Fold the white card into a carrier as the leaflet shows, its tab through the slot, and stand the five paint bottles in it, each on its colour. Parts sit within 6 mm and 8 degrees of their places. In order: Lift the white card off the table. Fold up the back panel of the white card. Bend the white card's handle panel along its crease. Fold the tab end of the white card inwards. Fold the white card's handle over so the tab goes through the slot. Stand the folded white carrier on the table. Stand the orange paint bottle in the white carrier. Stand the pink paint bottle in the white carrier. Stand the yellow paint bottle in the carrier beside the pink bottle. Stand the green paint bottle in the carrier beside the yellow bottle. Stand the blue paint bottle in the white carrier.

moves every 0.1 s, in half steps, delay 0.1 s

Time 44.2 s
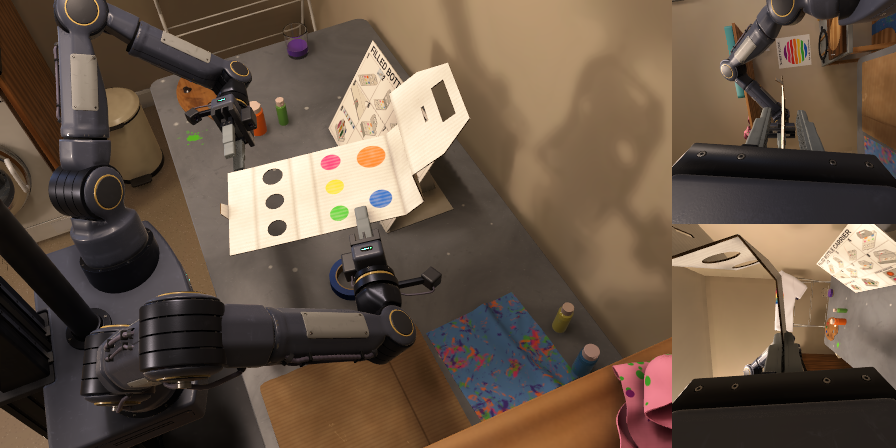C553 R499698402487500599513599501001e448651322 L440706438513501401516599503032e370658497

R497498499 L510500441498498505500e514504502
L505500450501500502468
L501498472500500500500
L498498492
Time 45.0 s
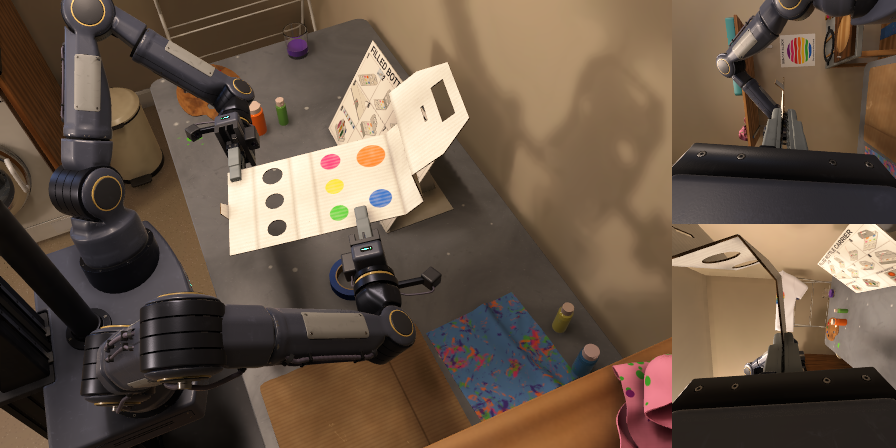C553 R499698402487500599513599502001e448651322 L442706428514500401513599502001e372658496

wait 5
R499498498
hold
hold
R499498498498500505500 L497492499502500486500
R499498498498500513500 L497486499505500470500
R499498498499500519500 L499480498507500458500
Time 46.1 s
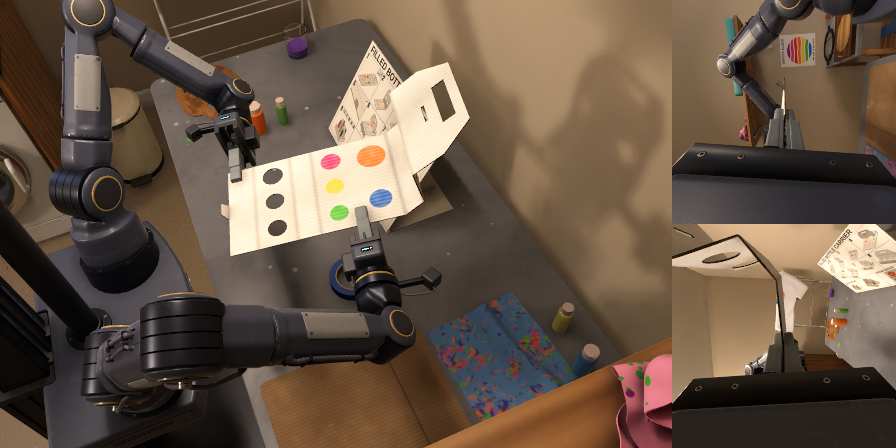C553 R499698402487500599511599501001e448651322 L442705428514500401520598503001e372658496

R499500498496500522500 L500476500507500449500
R499500498495500525500 L504472500507500444500
R497500499496500522500 L507472501507500444500
R497500499497500524500 L510470502508500442500
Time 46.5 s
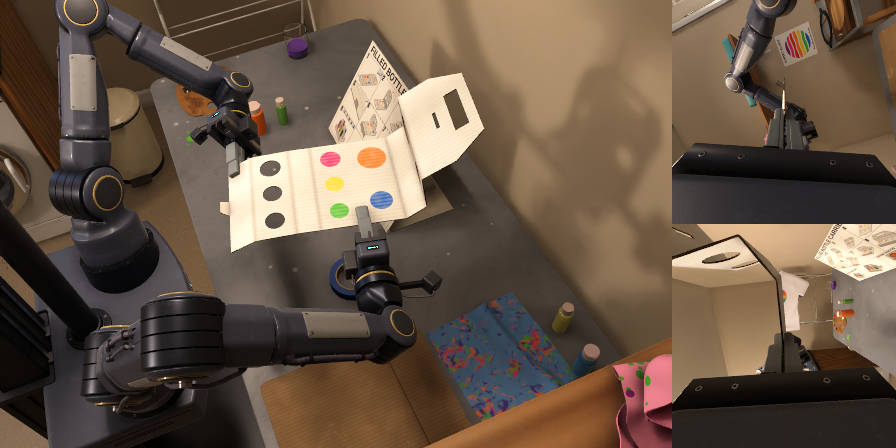C553 R499698402487500599494600499001e448651322 L443700428514500401553584508001e370657496

R497500499497500524500 L513470502507500444500e496508509
R497498499494500523500 L517470502507500444500
R497498499496500522500 L520470503507500444500
R497498499496498522500 L522468502507500444500
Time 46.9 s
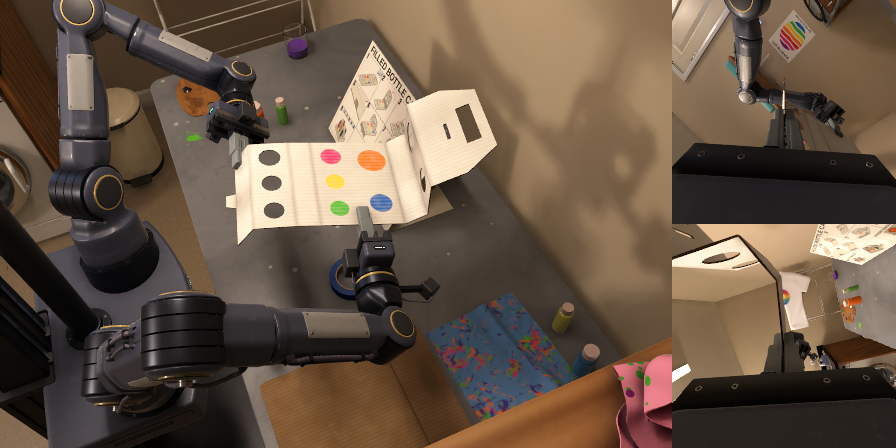C553 R499698402487500599476597497001e448650322 L446694428514500401582556511001e369658497

R497500499497498524500 L524466503507500444500
R497500499495498525500 L527464504506500443500
R496498497494500523500 L529464503506500443500
R496498497496498522500 L531464504507500444500
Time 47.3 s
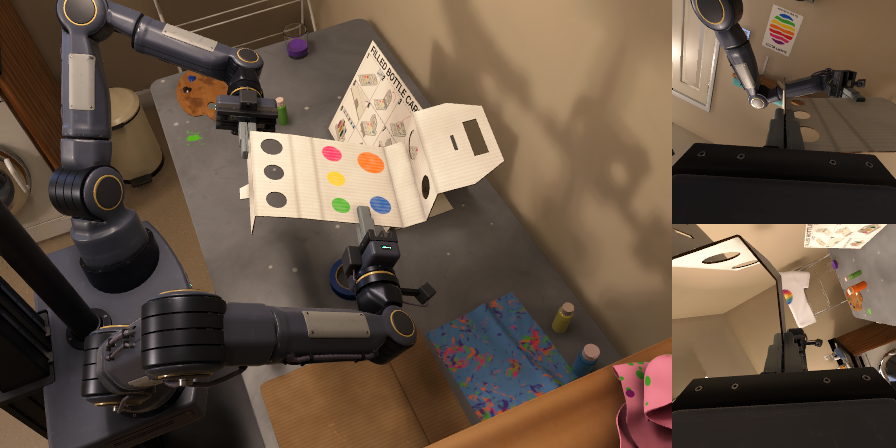C553 R499698402487500599458591494001e448650322 L452688429513500401597519513001e372660498

R497500499496498522500 L531466504508498446500
R497500499497498520500 L527470504505498454500e516520514
R497498499498500513500 L518478504504500469500
R497498499499500507500 L505488502499500494500
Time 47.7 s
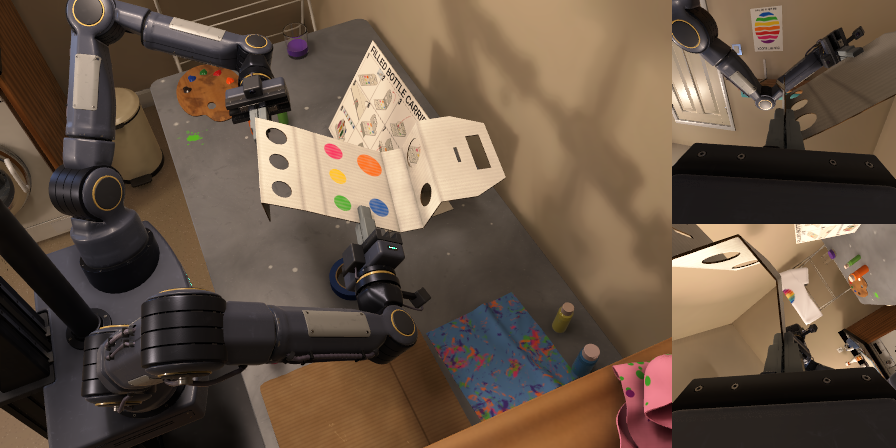C553 R499698402487500599445583492001e448650323 L458681430514500401598483514001e375663501

L495496498497500520500
R496498497 L487498496494500539500
L483498498492500549500
R497498499499498498500 L483498498492500554500
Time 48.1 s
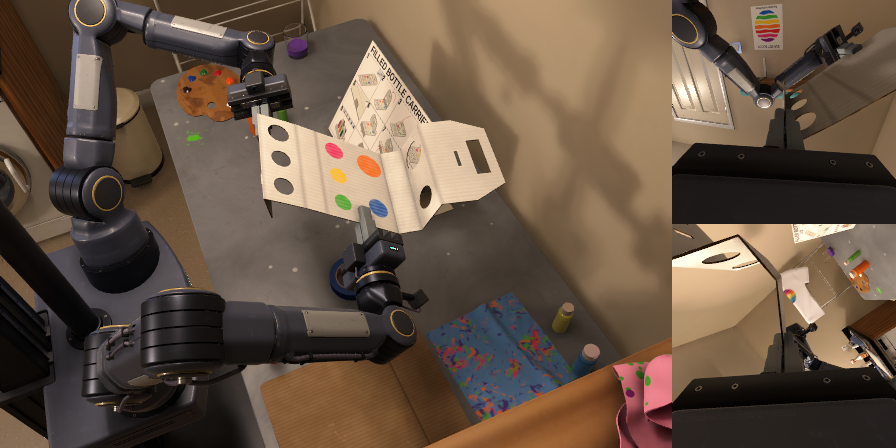C553 R499698402487500599443582492001e448650323 L457680430514500401599500514001e374660499

L483496498492498554500
L483494498492500554500
L483494498494500553500
L485492497492500554500
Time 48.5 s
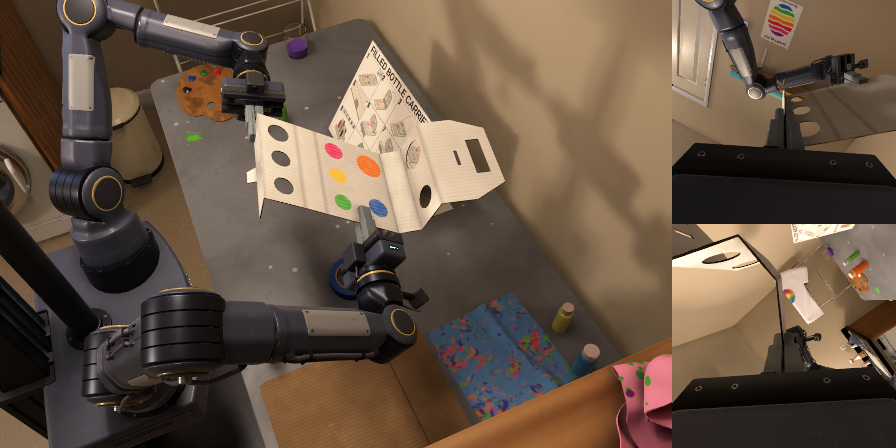C553 R499698402487501599443582492001e448650323 L454680429514499401591539512001e371656495

L485490497492500554500
L486490498494500553500
L486490498493500551500
L488490499494500544500
